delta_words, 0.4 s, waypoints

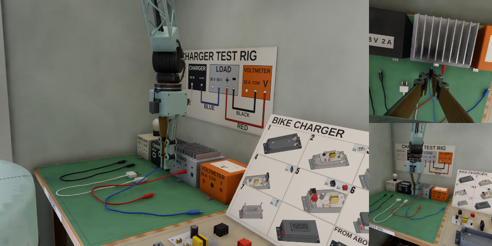R -52 329 1069, 0 100 -2, 54 -2 -84, 10. Camera 398, 0 18 98, 100 -2 0

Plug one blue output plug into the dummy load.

R right 7 down 10 away 5 tipaway 1 close 10
